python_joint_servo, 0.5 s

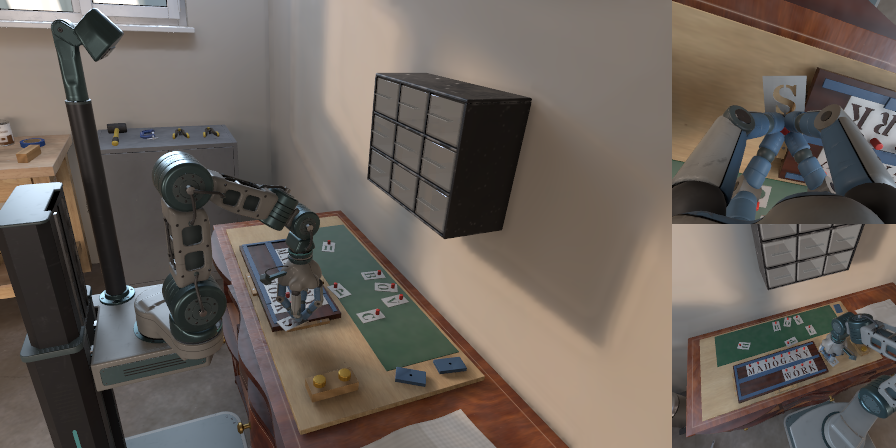R joints 67 -77 -7 132 0 55 -51, 379 -109 79, 0 0 -100, 49 87 0, 7, tips 0 -12 157, 13 0 157, 0 14 157, -13 0 157. Torso joints 511. Base. Camera 91 -989 775, 36 83 -43, 93 -37 4
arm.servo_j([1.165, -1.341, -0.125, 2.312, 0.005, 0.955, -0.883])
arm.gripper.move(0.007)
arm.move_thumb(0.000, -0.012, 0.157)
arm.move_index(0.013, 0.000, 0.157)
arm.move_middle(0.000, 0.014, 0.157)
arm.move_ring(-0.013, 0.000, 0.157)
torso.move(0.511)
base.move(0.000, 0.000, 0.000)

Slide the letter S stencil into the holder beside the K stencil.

arm.servo_j([1.040, -1.366, -0.093, 2.323, 0.000, 0.911, -0.459])
arm.gripper.move(0.000)
arm.move_thumb(0.000, -0.004, 0.153)
arm.move_index(0.001, 0.000, 0.151)
arm.move_middle(0.000, 0.004, 0.151)
arm.move_ring(0.000, 0.000, 0.151)
